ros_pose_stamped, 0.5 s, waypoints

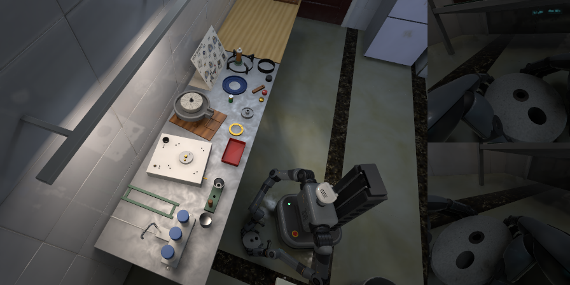R 462 71 35, -14 49 -86, 98 22 -4, 96, tips 17 -27 115, 31 123 113, 6 110 123, -18 108 120. L 440 165 36, 10 -49 -86, -97 -25 3, 96, tips 16 27 115, 31 -122 113, 6 -110 122, -18 -108 120. Base. Camera 785 548 2293, -2 -53 -85, -100 3 0
right_pose: {position: {x: 0.4620, y: 0.0712, z: 0.0352}, orientation: {x: -0.607, y: -0.750, z: -0.150, w: 0.216}}
right_gripper: {position: 0.0960}
right_thumb: {thumb_x: 0.0169, thumb_y: -0.0270, thumb_z: 0.1153}
right_index: {index_x: 0.0310, index_y: 0.1230, index_z: 0.1126}
right_middle: {middle_x: 0.0056, middle_y: 0.1102, middle_z: 0.1229}
right_ring: {ring_x: -0.0181, ring_y: 0.1081, ring_z: 0.1196}
left_pose: {position: {x: 0.4396, y: 0.1652, z: 0.0361}, orientation: {x: 0.766, y: -0.588, z: 0.196, w: 0.172}}
left_gripper: {position: 0.0960}
left_thumb: {thumb_x: 0.0165, thumb_y: 0.0274, thumb_z: 0.1147}
left_index: {index_x: 0.0309, index_y: -0.1222, index_z: 0.1131}
left_middle: {middle_x: 0.0056, middle_y: -0.1104, middle_z: 0.1224}
left_ring: {ring_x: -0.0181, ring_y: -0.1083, ring_z: 0.1197}
base: {forward: 0.0000, left: 0.0000, turn_left: 0.000}

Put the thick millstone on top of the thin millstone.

right_pose: {position: {x: 0.4604, y: 0.0742, z: 0.0355}, orientation: {x: -0.606, y: -0.750, z: -0.150, w: 0.218}}
right_thumb: {thumb_x: 0.0166, thumb_y: -0.0166, thumb_z: 0.1204}
right_index: {index_x: 0.0307, index_y: 0.1136, index_z: 0.1177}
right_middle: {middle_x: 0.0056, middle_y: 0.1047, middle_z: 0.1249}
right_ring: {ring_x: -0.0183, ring_y: 0.1084, ring_z: 0.1199}
left_pose: {position: {x: 0.4395, y: 0.1611, z: 0.0367}, orientation: {x: 0.764, y: -0.588, z: 0.198, w: 0.176}}
left_thumb: {thumb_x: 0.0168, thumb_y: 0.0158, thumb_z: 0.1200}
left_index: {index_x: 0.0307, index_y: -0.1126, index_z: 0.1189}
left_middle: {middle_x: 0.0056, middle_y: -0.1046, middle_z: 0.1247}
left_ring: {ring_x: -0.0184, ring_y: -0.1076, ring_z: 0.1202}
base: {forward: 0.0000, left: 0.0000, turn_left: -0.001}
